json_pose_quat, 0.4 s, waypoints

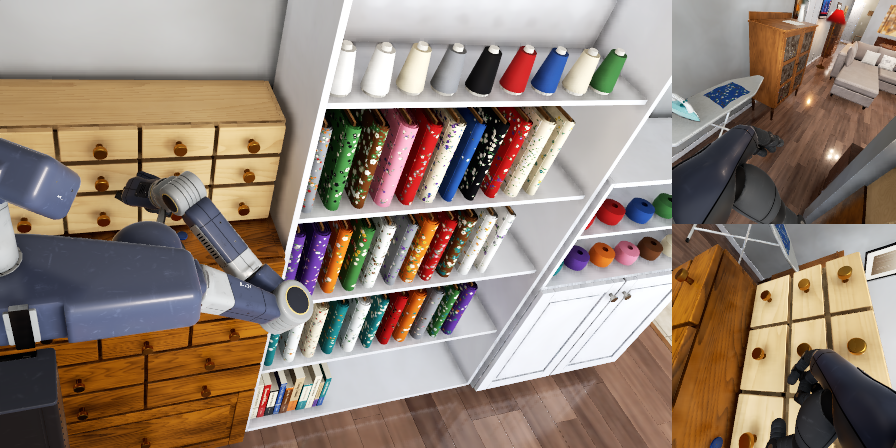R 439 -256 1255, 48 -28 -83, 53 85 3, 28, tips 16 17 107, 16 77 108, 6 44 75, -10 40 66, -21 39 59. L 382 384 1473, 45 -52 -73, -68 -72 9, 96, tips 15 12 123, 21 -106 124, 4 -106 125, -13 -107 122, -28 -104 102. Camera -612 -112 2270, 63 -38 -68, -32 -92 21
{"right": {"position": [0.439, -0.256, 1.255], "rotation": [0.284, 0.269, 0.918, -0.069], "gripper": 0.028, "thumb": [0.016, 0.017, 0.107], "index": [0.016, 0.077, 0.108], "middle": [0.006, 0.044, 0.075], "ring": [-0.010, 0.040, 0.066], "little": [-0.021, 0.039, 0.059]}, "left": {"position": [0.382, 0.384, 1.473], "rotation": [0.174, 0.870, -0.328, 0.325], "gripper": 0.096, "thumb": [0.015, 0.012, 0.123], "index": [0.021, -0.106, 0.124], "middle": [0.004, -0.106, 0.125], "ring": [-0.013, -0.107, 0.122], "little": [-0.028, -0.104, 0.102]}}

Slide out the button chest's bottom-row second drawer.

{"right": {"position": [0.477, -0.182, 1.184], "rotation": [0.377, 0.061, 0.920, -0.087], "thumb": [0.016, 0.018, 0.106], "little": [-0.021, 0.039, 0.060]}}
